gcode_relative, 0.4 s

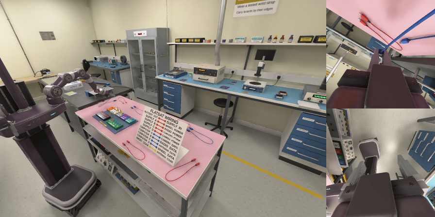R 308 -273 298, 0 0 -100, 0 -100 0, 94. L 141 796 104, 41 69 -60, -91 23 -35, 14. Base. Camera 1346 -494 773, -33 82 -47, 93 36 -3

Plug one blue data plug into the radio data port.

T1 G91 G1 X0.1 Y-0.3 Z-0.1
T2 G91 G1 X29.0 Y-33.7 Z43.0 A-19.0 B-18.6 C28.4 S0.5
